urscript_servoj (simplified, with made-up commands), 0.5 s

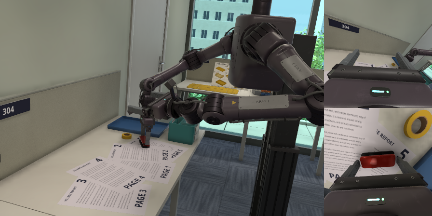R joints 58 36 -90 66 -61 -15 -84, 496 -239 33, 0 0 -100, 34 -94 0, 110. L joints -48 49 19 127 -9 16 -119, 453 243 348, 82 -57 -7, -53 -80 30, 110. Torso joints 827. Base. Camera 305 1292 602, 7 -97 -25, -99 -10 9
right: servoj([1.0076, 0.6250, -1.5666, 1.1517, -1.0733, -0.2694, -1.4658])
right: rq_move(0)
left: servoj([-0.8343, 0.8587, 0.3328, 2.2180, -0.1542, 0.2863, -2.0786])
left: rq_move(0)
set_torso([0.827])
set_base([0.000, 0.000, 0.0000])

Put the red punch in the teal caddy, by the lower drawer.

right: servoj([1.0021, 0.6176, -1.5682, 1.1414, -1.0672, -0.2729, -1.4626])
right: rq_move(93)
set_base([0.000, 0.000, -0.0001])
